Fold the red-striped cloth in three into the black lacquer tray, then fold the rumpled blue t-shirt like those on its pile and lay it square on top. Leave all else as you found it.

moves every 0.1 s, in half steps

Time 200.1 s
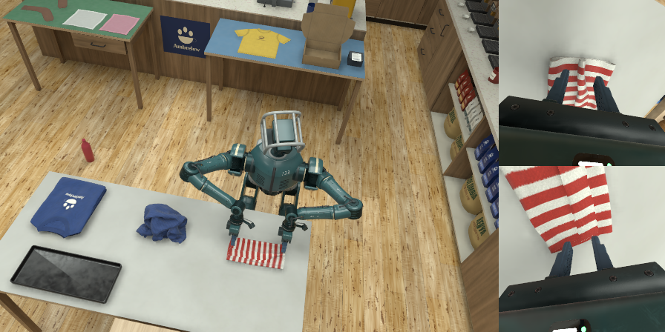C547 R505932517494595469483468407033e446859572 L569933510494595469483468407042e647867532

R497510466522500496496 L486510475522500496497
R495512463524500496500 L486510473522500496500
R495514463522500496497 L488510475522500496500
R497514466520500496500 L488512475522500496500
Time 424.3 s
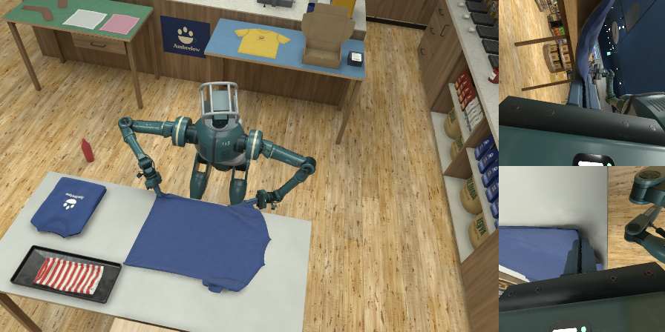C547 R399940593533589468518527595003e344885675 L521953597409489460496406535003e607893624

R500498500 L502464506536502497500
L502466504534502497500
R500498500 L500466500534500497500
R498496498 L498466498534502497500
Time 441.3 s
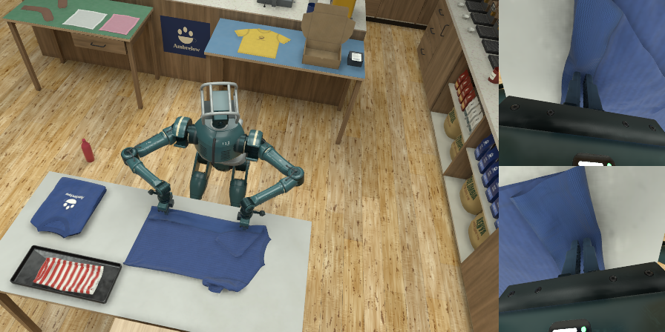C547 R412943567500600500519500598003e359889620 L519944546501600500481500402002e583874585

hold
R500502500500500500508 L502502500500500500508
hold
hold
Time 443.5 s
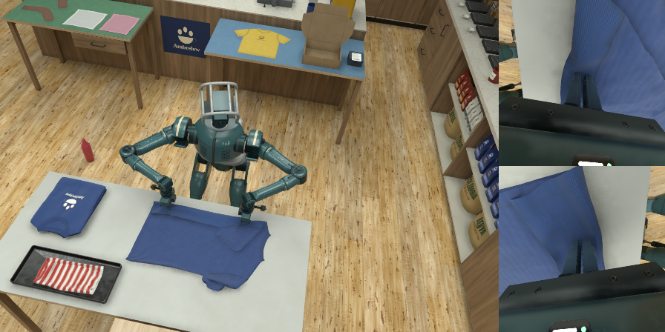C547 R413944576500600500519500598006e356889624 L521945556500600499481500402006e587875589

R507504535e491498513 L507504535
R505504535 L507504535
R506502533 L507502533502500500500
R506504531 L506504531e511496513
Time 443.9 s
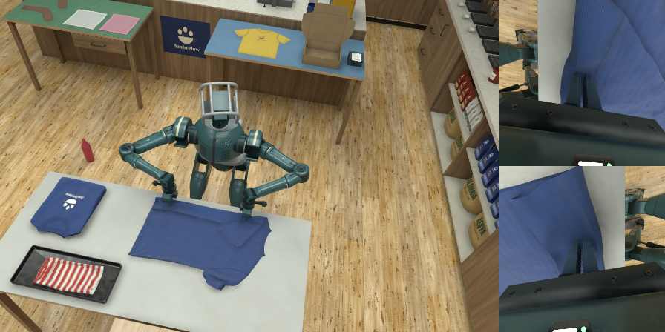C547 R415944583500600500519500598006e354889627 L523945563500600500481500402006e590876593

R506504527 L504504526
R504502522 L504502522
R503504516 L505504516
R501504512 L503504510
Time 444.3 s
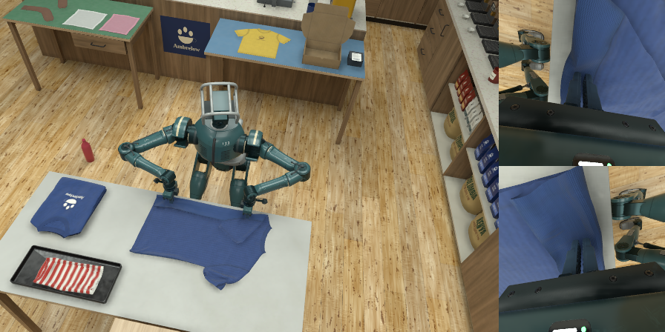C547 R415944587500600500519500598006e353889629 L523944566500600500481500402006e592875595

L502504506
hold
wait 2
R500496500 L500496500
R500486500 L500486498500502500500
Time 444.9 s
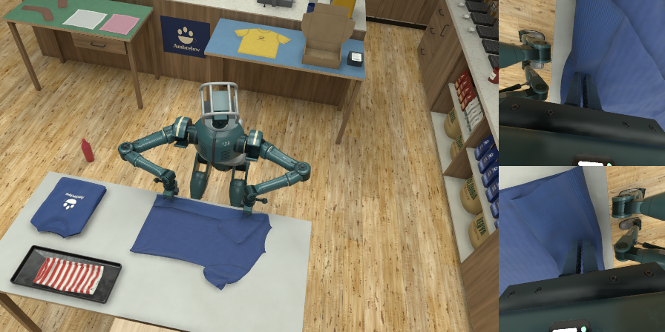C547 R415943587500600500519500598006e353889629 L524944567500600500481500402006e592875595

R500474496 L500474496498506498500
R498466494500500500503 L498464494496508498503
R499468492 L499462492496508498500
R499470490 L499466490496510498500
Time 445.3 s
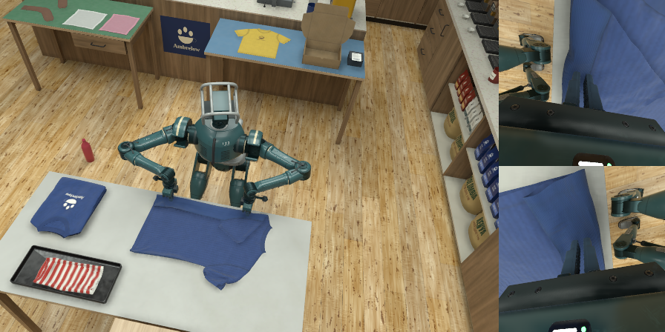C547 R415937586500600500519500598008e353887628 L523937566502600498476498403008e592873595

R497476490 L499472488496512498500
R497482488500500500505 L497476486496512498505
R495484486 L495478484494514496500
R493484483 L493478481494518496500
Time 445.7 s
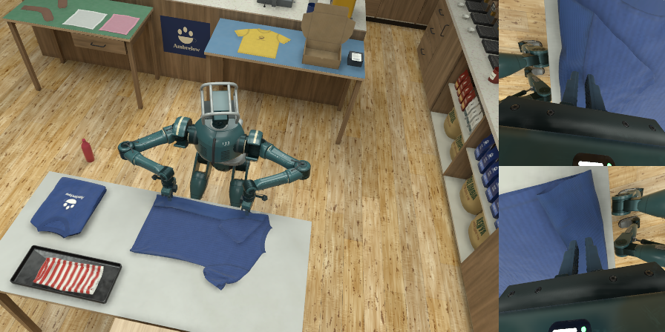C547 R414932584500600501519499598013e354885627 L523932563503600494467496406013e591871594

R491486481 L492480477492520495500
R492488477500500500505 L490480475492522495505
R490488475 L488480471492524495500
R488488475 L488480469490524495500e485482489
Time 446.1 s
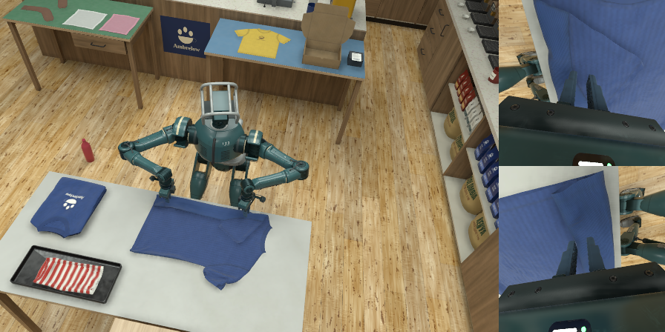C547 R413930580500600501519499598018e355884626 L521928558505599489453493412018e588869592

R488488475 L488480469490524493500
R486488473498500500505 L488482469490526493505
R486490471 L487484465488528495500
R486490471 L487484465488528495500
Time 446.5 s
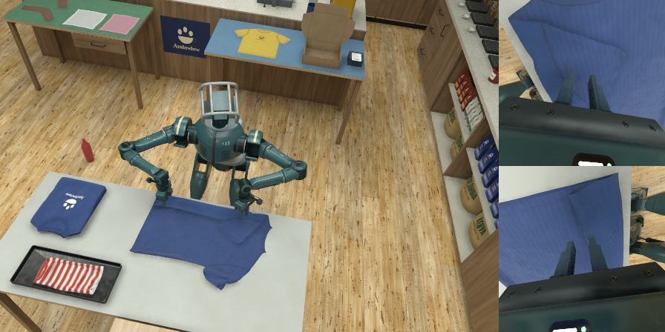C547 R410927573500600500519500598023e356883624 L518923550506598480435489425023e585866589

R486492471 L487486465488528493500
R486494471500500500505 L487488465490526493505
R486494473 L489490465490526493500
R486494473 L491492465490526495500
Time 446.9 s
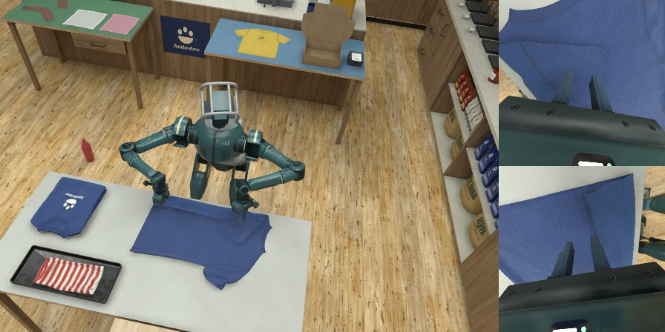C547 R407925567501600500519500598028e357882622 L515920542506596471420487441028e582865587

R488496475 L491494467490526495500
R488500475500500502505 L491496467490524495505
R488500475 L491498467490524495500
R488500475 L493498465490524493504
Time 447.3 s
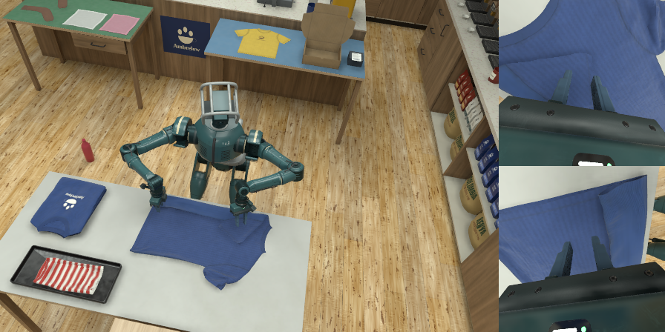C547 R404925562500600500519500598033e359882620 L513919536504593465411487456033e580865586

R488502473 L495500465490524493500
R486504473500500500505 L493502463490526495503e496498498
R486504471 L491502459488526495500
R486504471500500500503 L491500457488528493503
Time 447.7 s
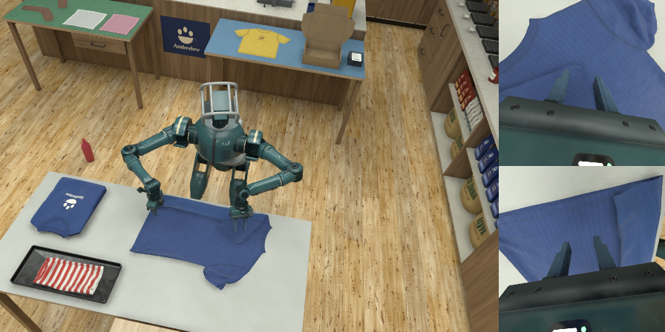C547 R401925555500600501519499598038e361882617 L512920527500590456403489477040e579865585

R486506471 L491502459490528493500
R486506471498500500503 L491502459488526495504
R486506471 L491502461488526495500
R486506473500500500503 L491502461490526493503
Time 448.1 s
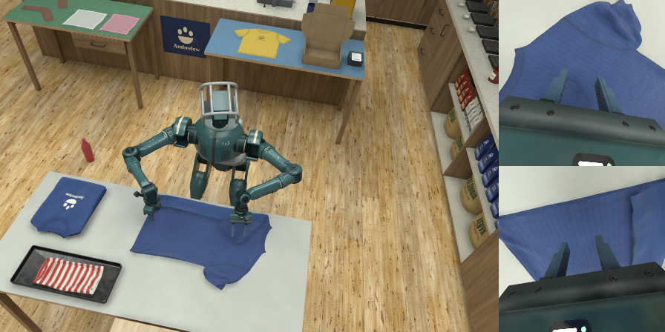C547 R398927549500600500519500598044e363882614 L510920518494586450400493499047e578867583

R486506473 L491502463490524493500
R488506475 L491500465490524495503
R490506479 L493502467492520497500
R491504481498500500505 L494502471494518498504
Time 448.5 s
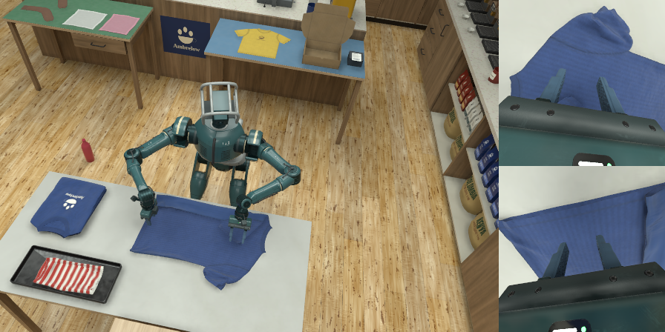C547 R396928544500600501519499598047e366882611 L508920511489584447401497515053e576868582

R491504483 L494502475494516496500
R493504485500500502503 L495500482494512496503
R495502490 L497500488496508498500
R498500494500500500500 L499500492498506500500
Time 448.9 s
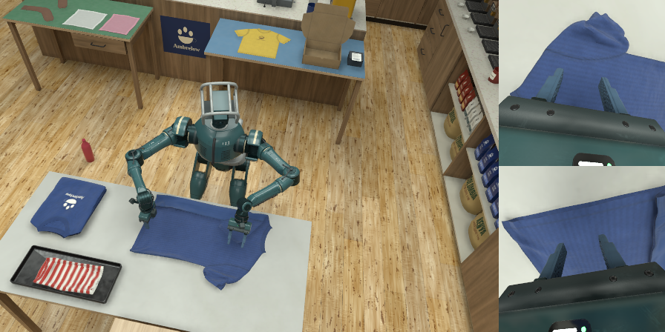C547 R394929540500600500519500598055e368882610 L507921506486582445403500526060e575869581

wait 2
R500500500
hold
B501500500
B509499500
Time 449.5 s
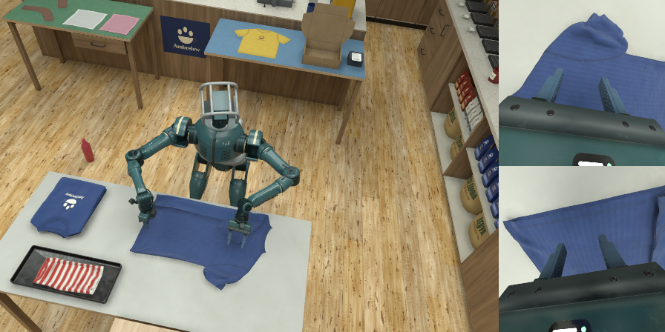C547 R394929540500600500519500598055e368882610 L507921505485582445404500527060e575869581

B524496501
B539494501
B549493501
B552492502
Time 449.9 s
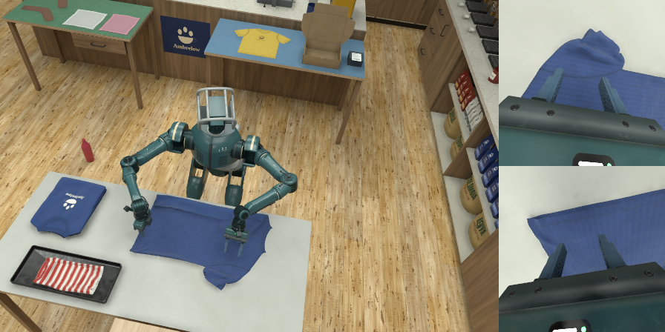C547 R389929525500600500519500598055e363882595 L502921491485582445404500527060e571869567

B548493502
L500500500 B538494501
B522497500
hold
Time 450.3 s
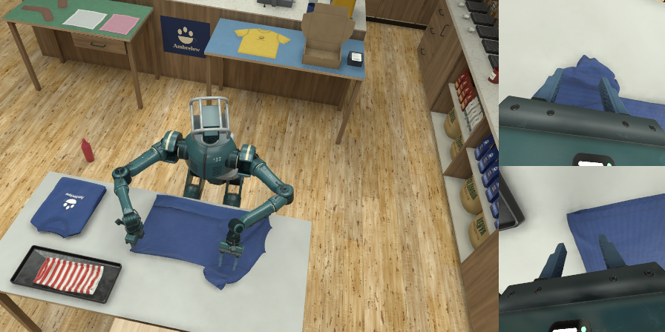C547 R384929508500600501518499598055e358882578 L497921475485582445404500526060e565869551

hold
hold
hold
hold
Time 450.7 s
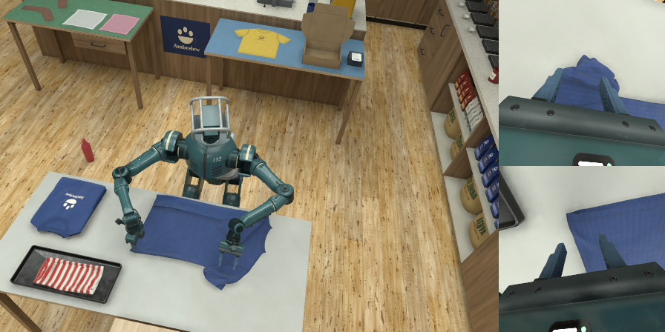C547 R384929509500600500518500598055e358882579 L497921476485582445404500526060e565869552

hold
R498504500 L497506492504498500500
R496512502500500500496 L491516483508496499500
R492520503 L484526473512496497500
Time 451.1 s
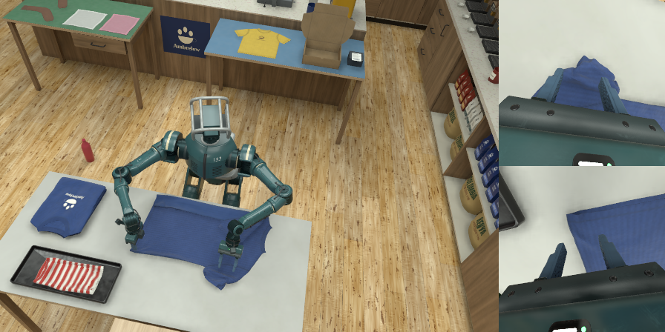C547 R384930509500600500518500598051e357883579 L496923474486584447403500525060e563869550

R490524503 L481532462514494497500
R490528503 L479540458516492497500
R490530503500500500497 L481542458516492495497
R490526501 L484538469512496497497
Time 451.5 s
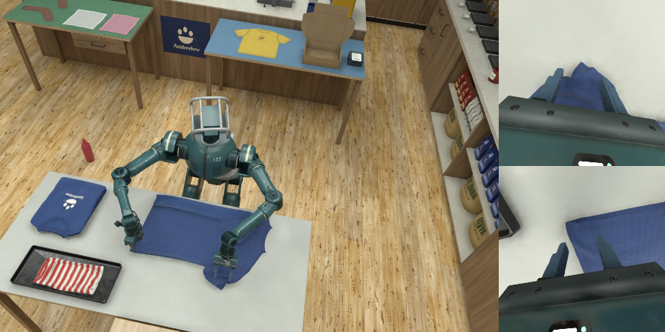C547 R382936510500600500518500598048e356886581 L492931465491590457402500520057e549873543

R494524502 L490534479508496499500
R496520502 L497528490
R498516500 L498524496
R500514500 L500522498
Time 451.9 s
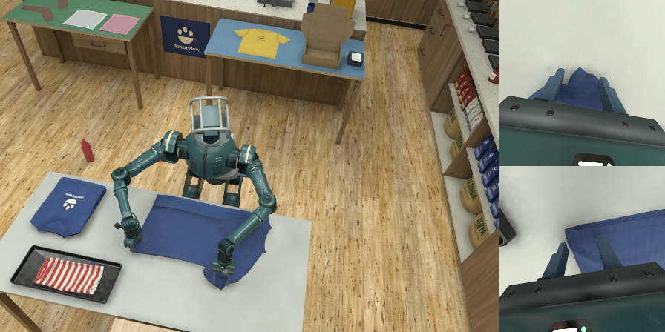C547 R381940510500600500518500598048e356887581 L491937462492591460402500518057e544876541

R502516500 L500524500
R500516500 L500524500
R500512500 L500520500
R500510500 L500518500
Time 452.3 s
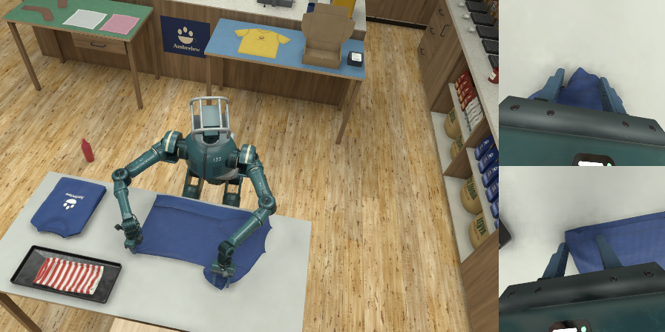C547 R381943510500600500518500598048e356889581 L491942462492591460402500518057e544879540

R500510500 L500516500
R500508500 L500512500
R500506500 L500506500
hold
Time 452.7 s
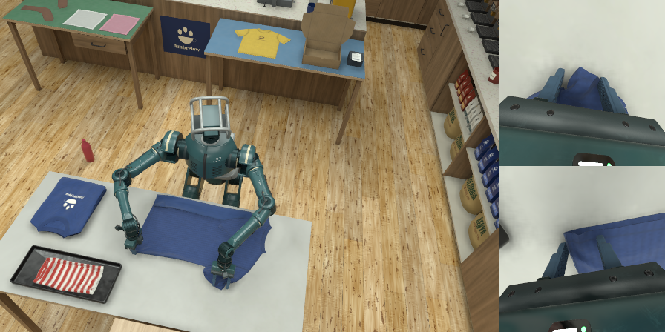C547 R381944510500600500518500598048e356889581 L491945462492591460402500518057e544880540

L500502500
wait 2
L500502500
R500504500500500500496 L500504500500500498495
R502504502
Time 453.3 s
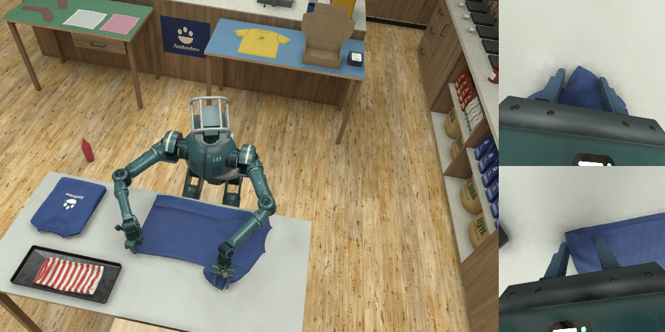C547 R381944510500600501518499598044e356889581 L491945462492591460402500518055e544880540

R502506502498500500495 L500504500500500500492
R500506504 L500504500
R500504504500500500496 L498504500500500500494
R500506504
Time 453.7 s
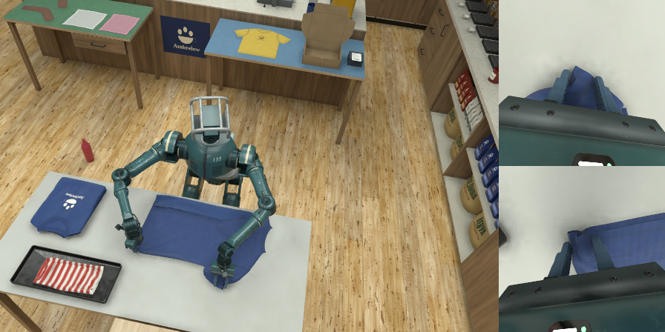C547 R381944511500600500518500598035e355889582 L490945463492591460402500518041e544880540

R500506504500500500496 L498504500502500498495
R502504506
R502506504500500500496 L498504498500500500495
R500506506 L498504500
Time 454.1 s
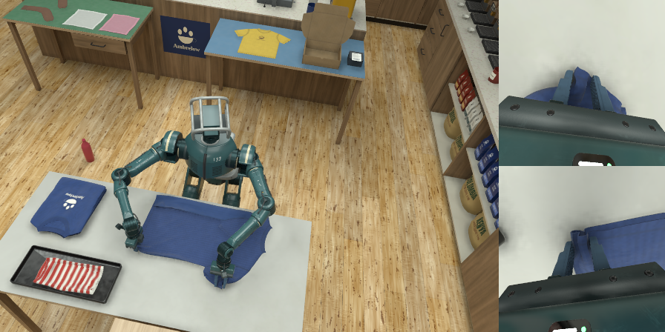C547 R381944512500600500518500598027e355889582 L490945463492591460402499518031e543880540

R500506504500500500496 L498504500500500498494
R500506504
R500506504500500500496 L498504500500500500495
R500506506 L498504500500500500500
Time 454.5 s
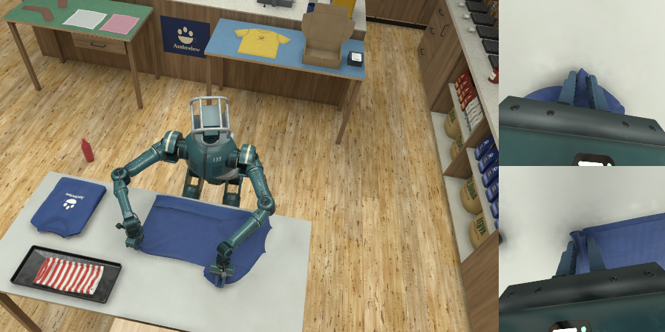C547 R381944513500600500518500598019e354890583 L489945463492591460402500519020e543880540

R500506506500500500496 L500504500500500500495
L498504500
R500506504500500502495 L498504500500500498495
R500504506 L498504500
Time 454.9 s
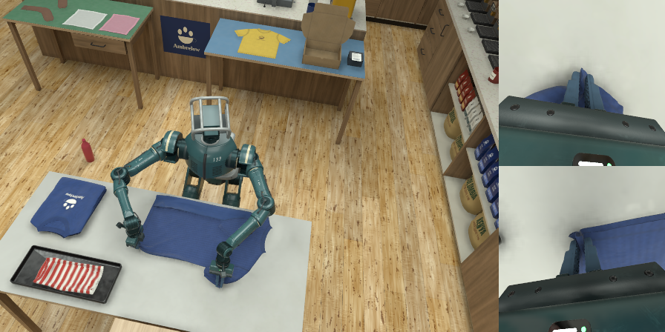C547 R381944514500600500518500598011e354890584 L489945463492591460402500519011e543880540

R500504504500500500497 L498504500502500500497
R500504504 L498504500502500500500
R500504504500500500495
R500504504 L498504500
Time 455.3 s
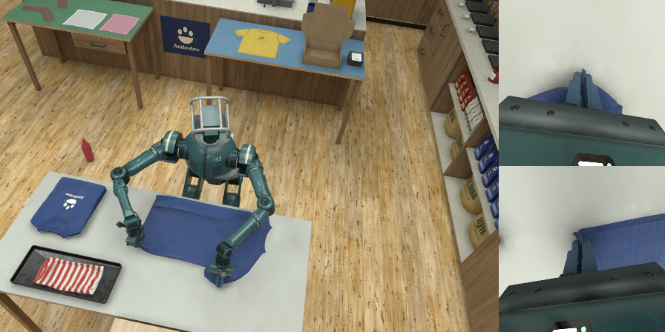C547 R381944515500600499518501598004e353890584 L488945463492591460402500519006e542880540

R500504504
L498504500
R500504502
hold
hold
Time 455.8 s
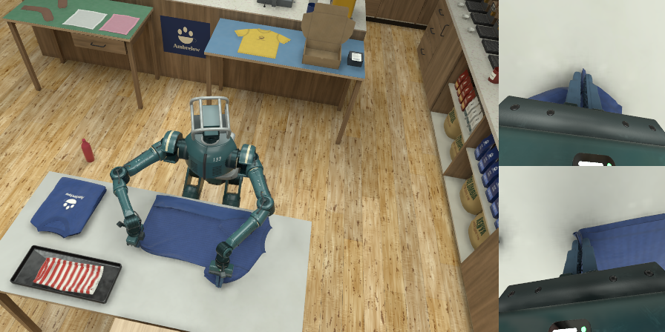C547 R382944515500600499518501598004e353890585 L488945463492591460402500518006e542880540

R500502502 L498500502498500500500
R500500502 L500494502
R500498502 L502484502498500500500
R500494502498500500500 L504474504496500502500
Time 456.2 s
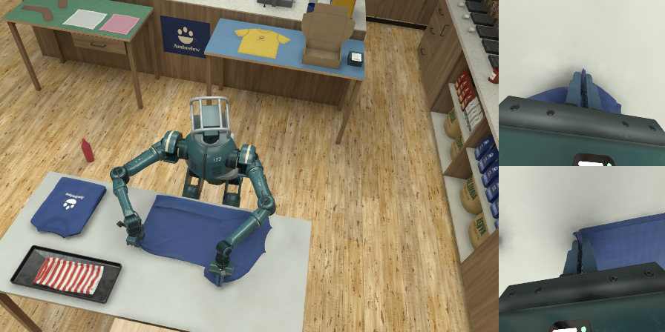C547 R382944515500600500518500598004e352890585 L488943463492591459402500519006e543879540

R500490502 L504468506494500502500
R500488500498500500500 L503466508494500502500
R500488500498500502500 L503466510494500502500
R500488502496500502500 L505466510
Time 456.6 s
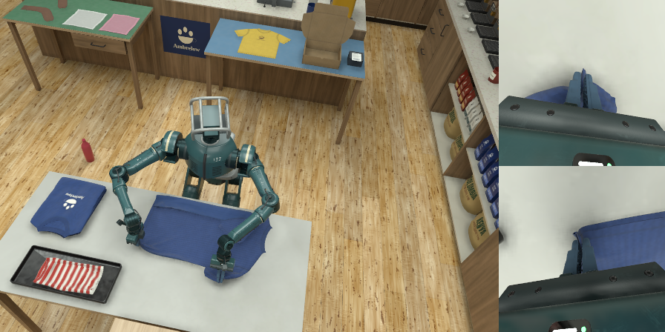C547 R382941516499600497518503598004e352889585 L489935465491589455402500519006e548875542

R502488504496500500500 L505464514496500500500e517474509
R500490504496500500500 L505460516496500500500
R500490506494500502500 L506458523496500502500
R502488506494500502500 L508456525496500502500
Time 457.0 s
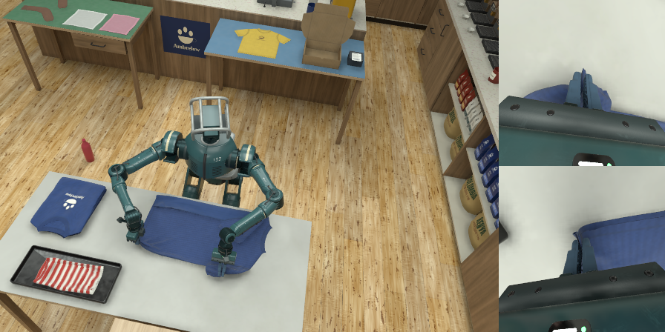C547 R382939517499600493518507598004e350888588 L491926469491587452402500518006e552870544

R503488508494500502500 L508454529496500500500
R501490510492500501500 L507454533496500500500
R501490512492500501500 L507458535496500502500
R501490512492500501500 L507462537496500502500
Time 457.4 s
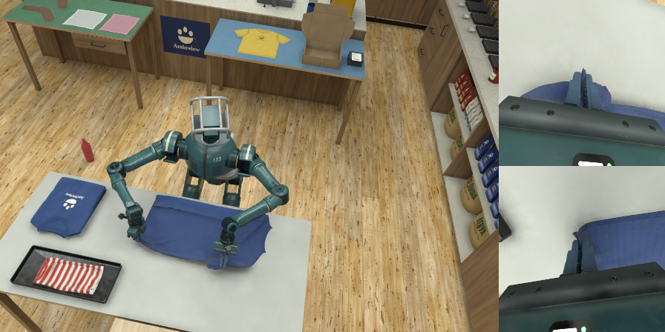C547 R382937519498599489519512598004e347887591 L492918476490585449402500518006e559866548

R503492510492498501500 L509464541500500500500
R501494512492500501500 L510466547
R501494514490500501500 L510468551504500498500
R503494516490500501500 L514470555506500498500e524482522
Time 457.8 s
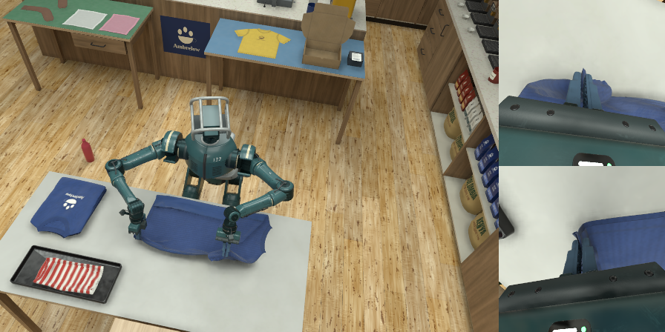C547 R382935522496598481518520596004e344887595 L495909487491586450402500518006e564863552

R503494518490500501500 L513472559e526482524
R501496518490500503500 L513478561504500498500e526486524
R503498516490500503500 L513484559506500498500
R503498514490500501500 L512490557508500499500
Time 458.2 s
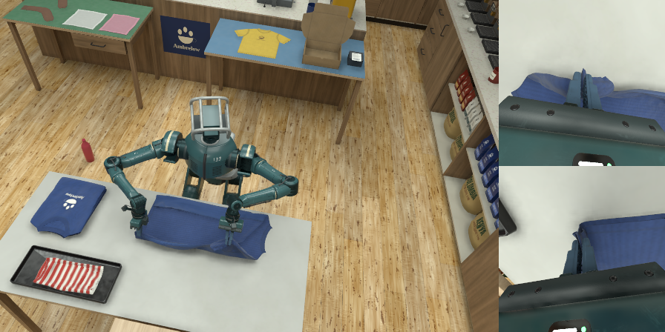C547 R383934525495596474518526595004e342887600 L497905499491587452402500518006e570860557

R503498514490500501500 L512498555508500499500
R501500516488500501500 L512506555508500499500
R503504516488500503500 L512514553510500499500
R503504514490500503500 L512520553512500497500
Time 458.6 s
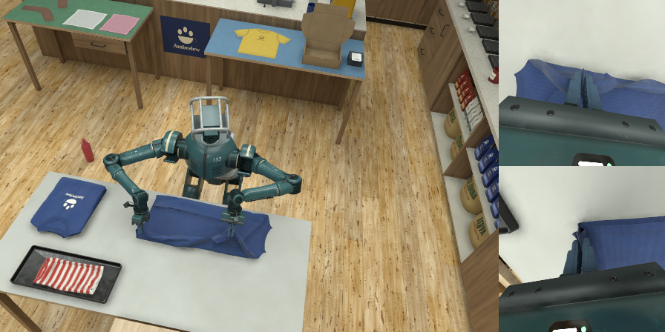C547 R383934529493593465517536592004e339887605 L500906512492591459402500518006e574861561

R501504514490500501500 L512524553514500497500
R501504514490500501500 L510526551514500497500
R503504512490500501500 L510526547512500497500e511502511
R503504510490498501500 L509526543512500497500
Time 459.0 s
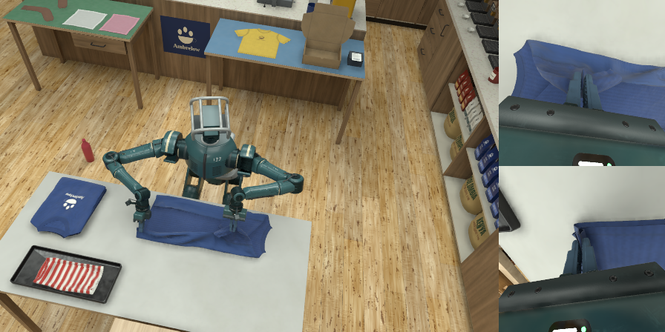C547 R384935532492591459517542589004e337888609 L502911522494594467402500518006e577862563

R501506510492500501500 L507528539512500499500
R501506508492500501500 L507530537512500499500
R501506508492500503500 L509534537514500497500
R501506508492500503500 L507536539514500497500
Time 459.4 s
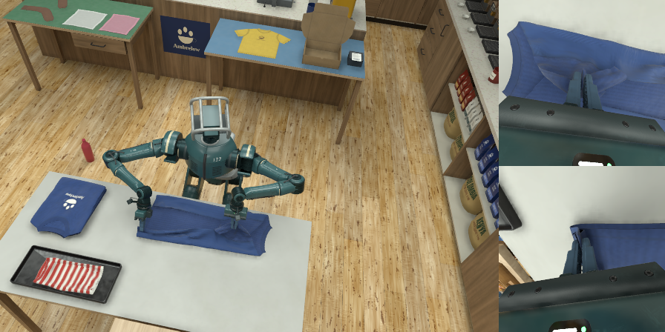C547 R384936534491588453516547586004e336889613 L504917530495597476402500518006e579864565

R499506508492500501500 L505538537512500497500
R500506506492500501500 L506536533512500497500
R500506506492500501500 L506532529512500499500
R502506504 L504530524510500499500
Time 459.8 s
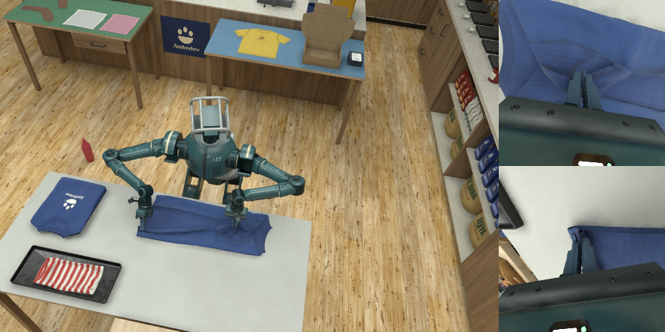C547 R384938535490585448516553583004e336889616 L505926538497599486402500518006e580867565

R500504504496500500500 L503522516506500498500
L501514510504502498500
R500502502498500502500 L502506506
hold
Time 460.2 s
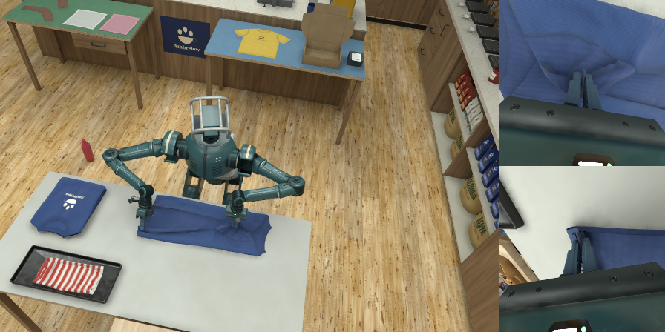C547 R384938536490584446516554582004e335890617 L506929540498599488402500519006e580868564

R500500500
hold
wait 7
L498494494498500500500
L497486486496500502500
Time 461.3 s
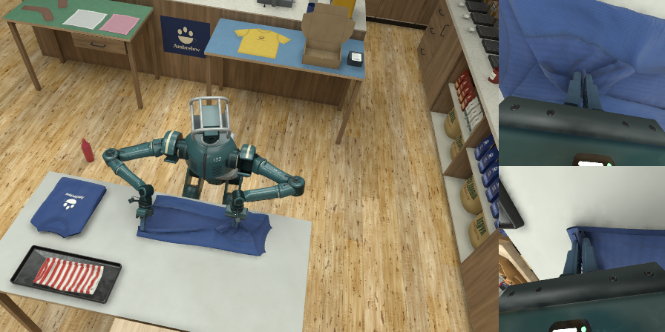C547 R384938536490584446515555582004e335890617 L506928540498599488402500519006e580868564

L496476478492498501500e500484502
L494468469490498501500
L493462463488500503500
L493460459488500503500
